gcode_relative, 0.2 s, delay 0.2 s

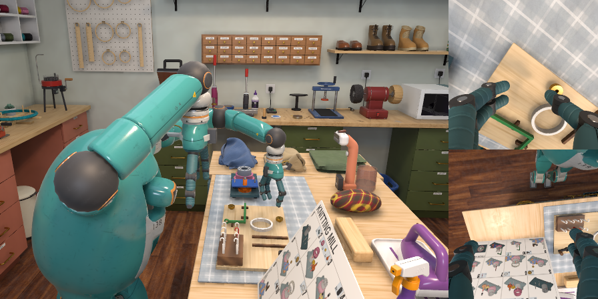R 307 -257 1218, 0 0 -100, 0 100 0, 126, tips 0 -75 146, 12 74 147, -12 74 147. L 502 246 959, -1 0 -100, 58 -82 0, 50, tips 0 40 146, 12 -27 147, -12 -29 147. Base. Camera 435 -989 1540, -9 95 -30, 100 9 1

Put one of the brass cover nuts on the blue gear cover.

T2 G91 G1 X9.6 Y-18.1 Z-6.4 A0.1 B0.2 C11.2 S29.2
T2 M100 (thumb) 0.0 -0.1 -0.9
T2 M100 (index) 0.0 3.1 -1.0
T2 M100 (middle) 0.0 3.1 -1.0
